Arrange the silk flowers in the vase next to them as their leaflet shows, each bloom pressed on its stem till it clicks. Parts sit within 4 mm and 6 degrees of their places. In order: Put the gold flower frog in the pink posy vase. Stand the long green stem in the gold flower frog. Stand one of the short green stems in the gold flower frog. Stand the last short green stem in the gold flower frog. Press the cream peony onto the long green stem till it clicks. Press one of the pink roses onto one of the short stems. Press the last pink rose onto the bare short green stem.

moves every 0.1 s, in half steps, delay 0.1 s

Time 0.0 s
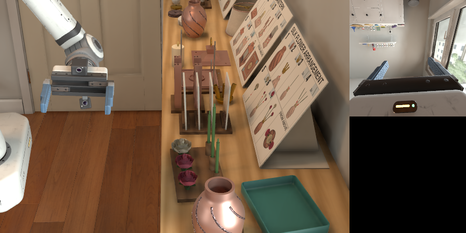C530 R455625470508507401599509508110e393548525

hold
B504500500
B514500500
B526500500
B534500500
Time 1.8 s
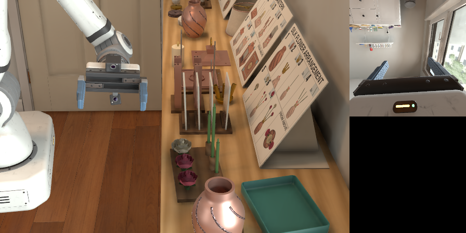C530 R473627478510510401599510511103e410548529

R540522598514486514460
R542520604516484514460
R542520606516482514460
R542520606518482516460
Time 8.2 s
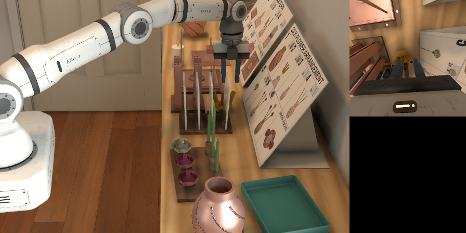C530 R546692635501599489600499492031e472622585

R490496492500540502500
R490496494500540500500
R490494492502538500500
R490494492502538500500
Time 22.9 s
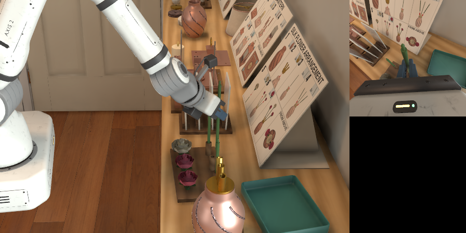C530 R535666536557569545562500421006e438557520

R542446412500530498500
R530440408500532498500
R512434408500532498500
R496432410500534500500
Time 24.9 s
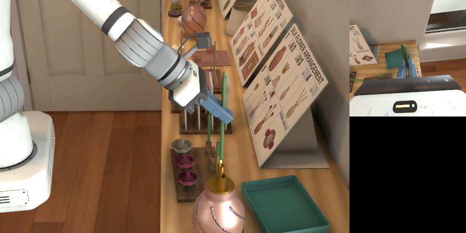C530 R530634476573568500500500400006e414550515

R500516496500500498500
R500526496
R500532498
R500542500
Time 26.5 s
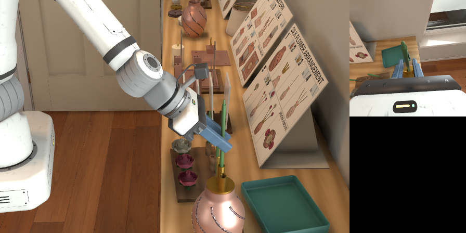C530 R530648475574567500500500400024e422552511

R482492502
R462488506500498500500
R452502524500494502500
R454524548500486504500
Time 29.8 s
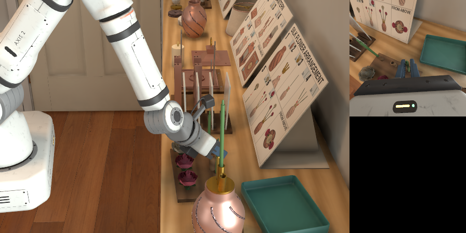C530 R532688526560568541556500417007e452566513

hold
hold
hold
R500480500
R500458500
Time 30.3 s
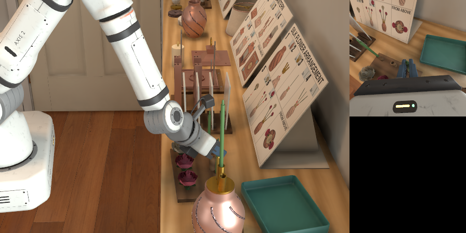C530 R532687526560568541557500418007e451566513

R498438500
R498430496
R490430478502504502500
R480436454504510502500
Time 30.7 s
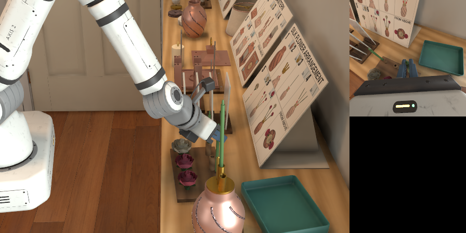C530 R531674525560569541556501417007e441559515

R470442432506518504500
R464444420508526504500
R460442416510530506500
R460440416510532506500
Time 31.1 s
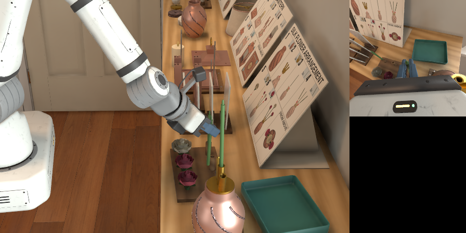C530 R524662509565568534541507409007e427553513

R460440418510534506500
R462440420510536506500
R466438420510536506500
R472438418512534506500
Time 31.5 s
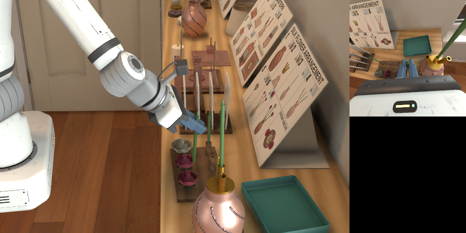C530 R516649492569569523517515403007e413549515

R480440414512534506500
R492442410510534506500
R514446408510534506500
R536454410510534506500
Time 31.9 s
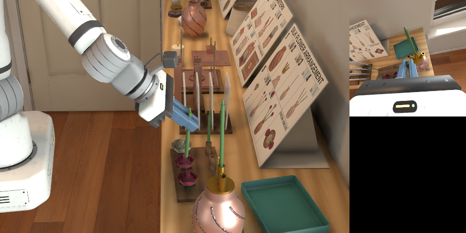C530 R514637474570570512493523403007e408548516

R558466418510530504500
R570478428508526504500
R566494446506520502500
R554508464504512500500
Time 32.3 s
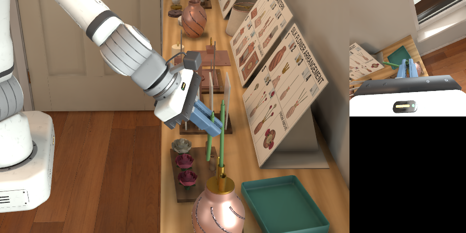C530 R527632459569572503474529408007e418551509

R532518486
R512524500
R500518506
hold
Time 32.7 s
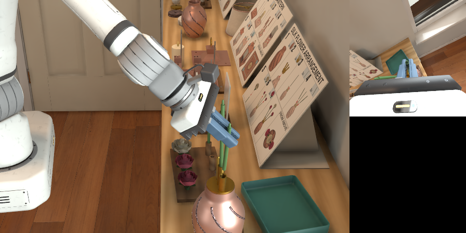C530 R531636458570572502473530408007e422553506

hold
hold
R500508504498502498500
R498518506498502496500
R498528508
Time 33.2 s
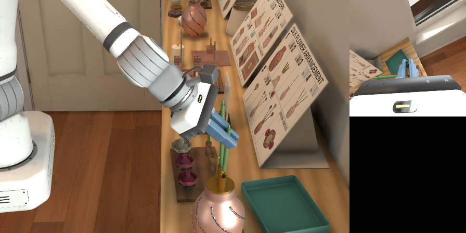C530 R531637458570571501472529408007e422553506

R498532508
R500540512
R500546516
R500546516
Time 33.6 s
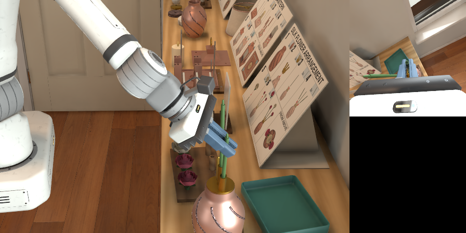C530 R530644460571570501472529408007e424554505

R500536512
R498520508
hold
hold
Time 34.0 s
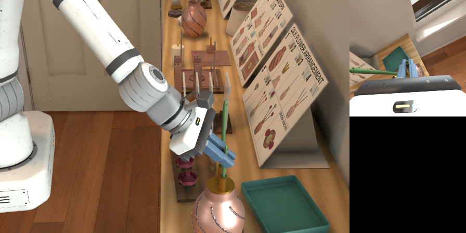C530 R530651462571570501472529408007e426554505

hold
hold
R500500500500500500517
hold
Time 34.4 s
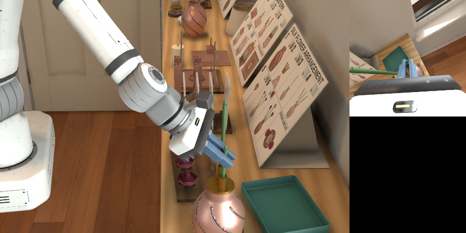C530 R530651462571570501472529408007e426554505

hold
hold
hold
hold
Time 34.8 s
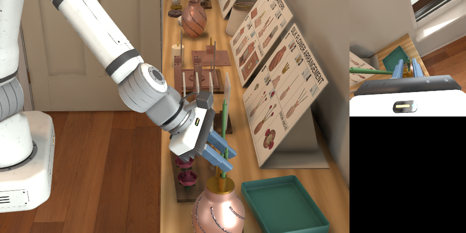C530 R530651463571570501472529408024e426554505

R498498500
R482492502
R466484508
R452484528
R450494550500502502500
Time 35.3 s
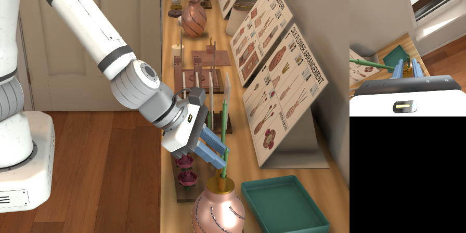C530 R524648465571570501472529408024e421552508

R458512574500504506500
R466524590500506510500
R472534598500506512500
R474536600498506510500
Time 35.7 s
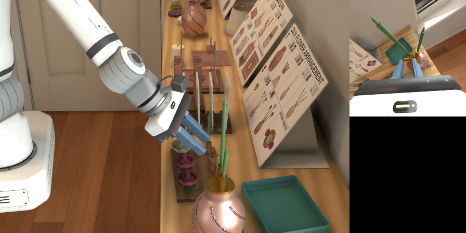C530 R517652482567574498467527410024e414549516

R476540598496506510500
R476542598494506510500
R480542598492506510500
R480546596492504510500
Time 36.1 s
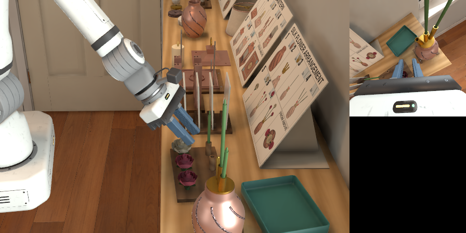C530 R512661502562578491461521410024e412549522

R484548596490502508500
R488546596488500506500
R496542598488498502500
R502542598488498500500
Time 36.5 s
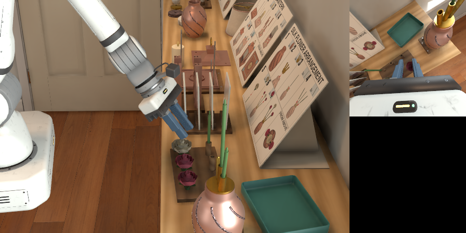C530 R510670522558580484460511409024e418550528

R510540598486496496500
R514536600486496494500
R518534600486496492500
R520532598488496492500
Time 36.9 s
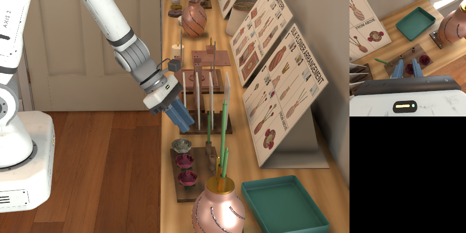C530 R512678543561576477462503408024e430554539

R522530594490496490500
R520526584492496488500
R516518564494498490500
R512512542496498494500
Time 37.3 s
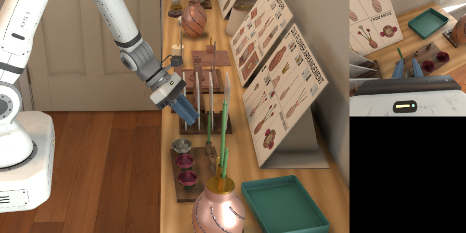C530 R516684560567569473464499407024e438561552

R506506520
R502502508
hold
hold
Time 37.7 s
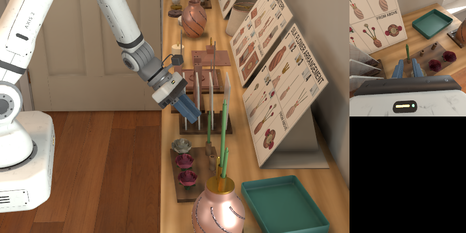C530 R517684563568568473464499407024e439562555

R514504492
R530508484502500498500
R542512480
R542514482
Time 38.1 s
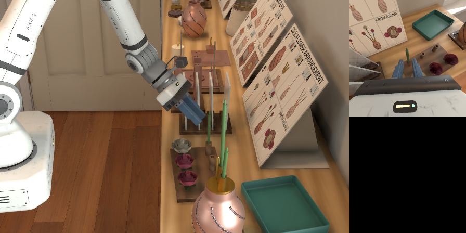C530 R522686560568568474464500407024e443564554

R538512486
R530508488
R516504492
hold
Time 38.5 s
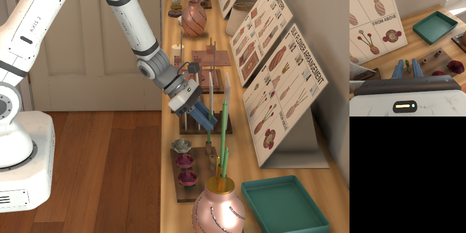C530 R529688558568568474464500407024e447566553

hold
R500500502500500500476
hold
hold
R500498500
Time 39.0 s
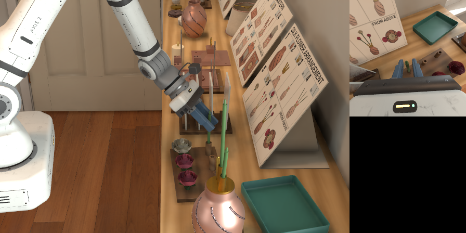C530 R529688558568568474464500407015e448566553

hold
hold
hold
hold
R500478500
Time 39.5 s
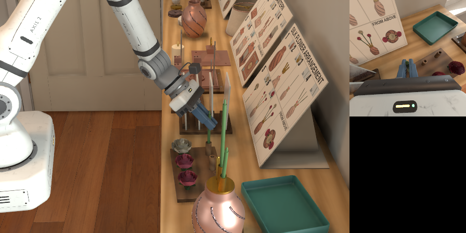C530 R529688558568568474464500407007e447566553

R500456500
R498434500
R500426494
R500424472496504498500
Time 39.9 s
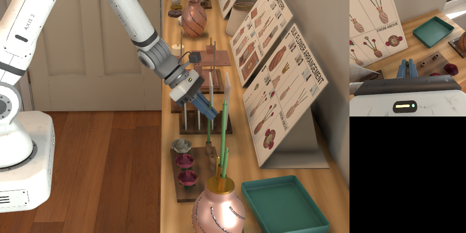C530 R529676558568568474464500407007e439560548

R502426446494508498500
R502430420490514498500
R502434404488520496500
R500436396484524496500
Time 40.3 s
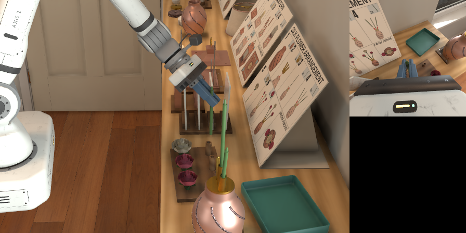C530 R529662543567565464456495410007e431555540

R502436396484524496500
R502436396482524496500
R500436396482526494500
R500434396482526494500
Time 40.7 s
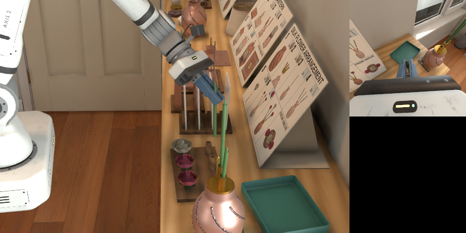C530 R529648521561558446441487420007e426552535

R500434396484524496500
R500436398486522496500
R500440402486520496500
R500456412490514498500
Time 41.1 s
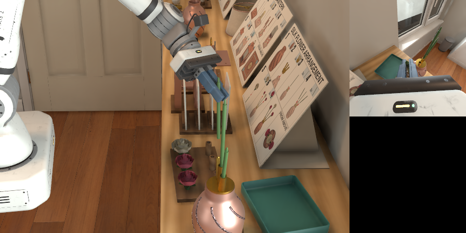C530 R529635500553550431429481432007e423551530

R500478428494508498500
R500500454496504498500
R500518478
R502518492
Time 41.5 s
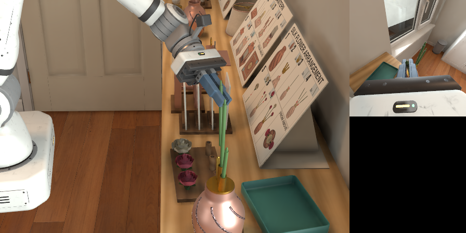C530 R529634490550548428426480435007e424551528

hold
hold
hold
hold
R496510498
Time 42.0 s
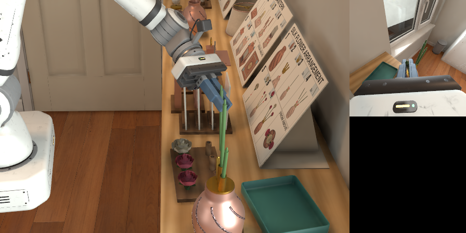C530 R529635489550548428426480435007e425552528

R494520496
R496528492
R498532490
R500538488
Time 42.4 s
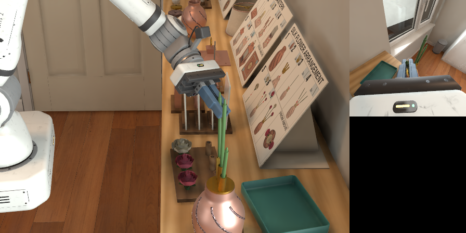C530 R528640488550548428426480435007e427552527

R500544486
R500542486
R500534488
R500518494
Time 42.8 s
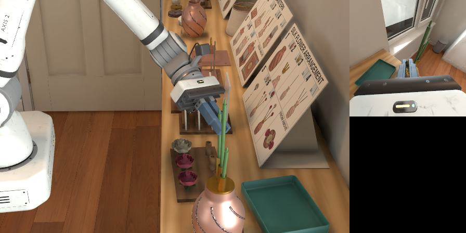C530 R528649485550547428426480435007e433555527

hold
hold
R500500500
R500500500500500502517
hold
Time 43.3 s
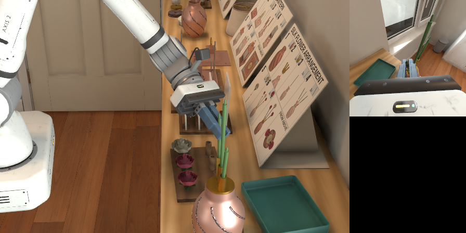C530 R528650485550548428427480435007e434555527

hold
hold
R498500502
R486496516
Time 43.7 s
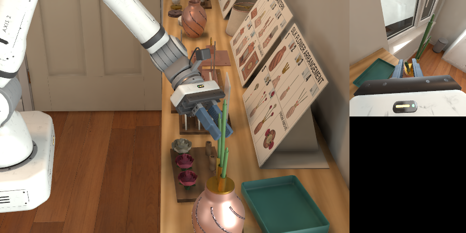C530 R528650485550548428427479435024e433555527

R474494532
R464498554502500500500
R462510572504498500540
R466528588510494500540
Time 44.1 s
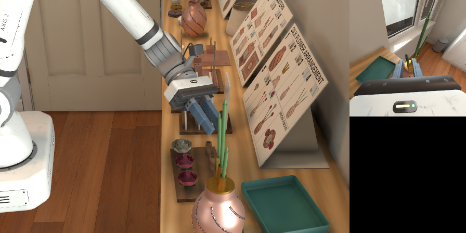C530 R523649493550548428427480435024e429553530

R468538596512492500540
R468544600516494500540
R468546602516494498533
R466544602518496498500
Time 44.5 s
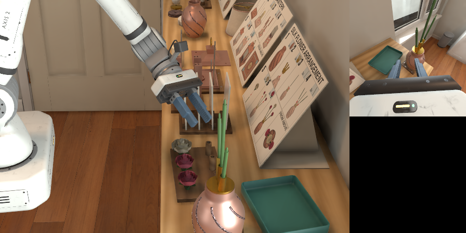C530 R516657513553554435430486430046e428553536

R466544602518496498500
R466548600518498500500
R468556598516500500500
R472564592514502502500
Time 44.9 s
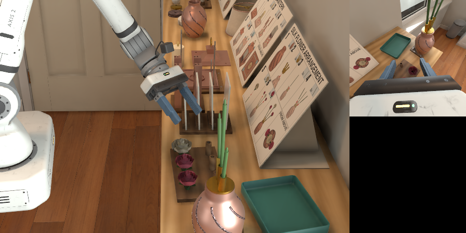C530 R509667534556561443431495428065e429555545

R476572588512502504500
R478578580512504504500
R480584574510506504500
R484582566506506506500
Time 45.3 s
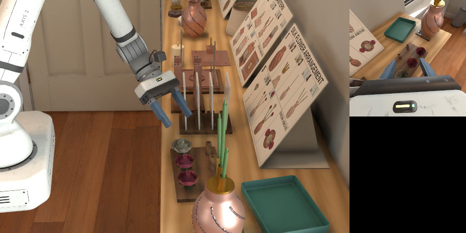C530 R504682551553566447429500429065e437562558

R488578558504506506500
R492560542
R494542528502502502500
R498520514
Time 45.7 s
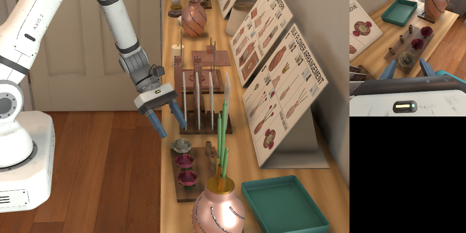C530 R502696562549568446427499432065e444571569

hold
hold
hold
hold
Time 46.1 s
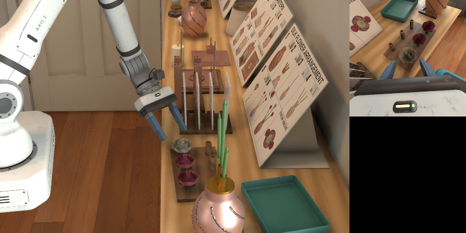C530 R502698563549569446426500432065e444572570

R510510488
R520522476
R526530470502502502500
R526530470
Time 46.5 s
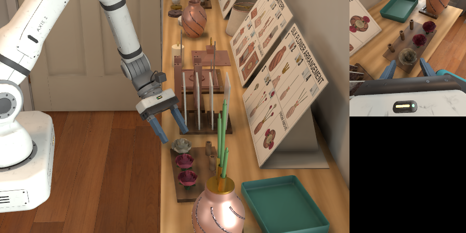C530 R504701560549569447426500432065e448574569

R524526474
R520520478
R512512488
hold
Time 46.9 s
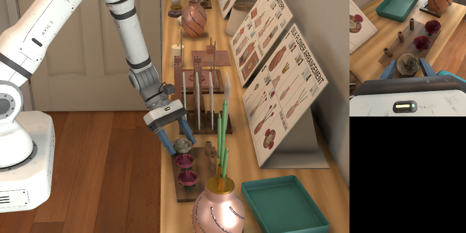C530 R509706555548570447426500433065e454577567

R500500500
hold
R500498498500500500460
R498498500500500500460
R498498500500500500460
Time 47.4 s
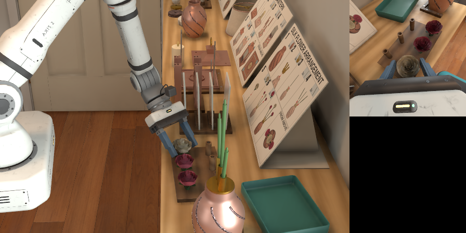C530 R509706555548570447426500433064e454577567

R500498500500500500460
R500498500500500500490
R500498500500500500490
R500496500500500500490
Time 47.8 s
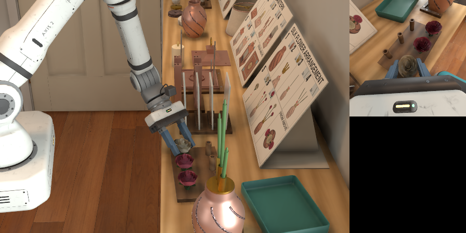C530 R509705555548570447426500433044e453577567

R500480500500500500490
R500460496500500500490
R506436480500500500490
R512424462500500500490
